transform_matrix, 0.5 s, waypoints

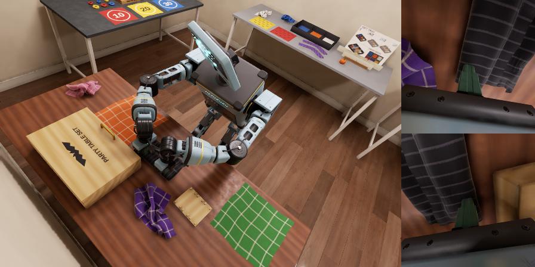R 638 -76 34, 1 -1 -100, 100 -1 1, 0. L 638 74 34, 1 0 -100, -100 0 -1, 0. Base. Camera 1048 412 1005, -58 -29 -76, -63 75 19
right matrix: 0.009 1.000 0.010 0.638 1.000 -0.009 -0.008 -0.076 -0.008 0.010 -1.000 0.034; gripper: 0.000
left matrix: -0.001 -1.000 0.006 0.638 -1.000 0.001 -0.003 0.074 0.003 -0.006 -1.000 0.034; gripper: 0.000
base: 0.000 0.000 0.000

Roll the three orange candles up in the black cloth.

right matrix: 0.010 1.000 0.010 0.615 1.000 -0.009 -0.010 -0.076 -0.009 0.010 -1.000 0.032
left matrix: -0.001 -1.000 0.004 0.616 -1.000 0.001 -0.012 0.074 0.012 -0.004 -1.000 0.032
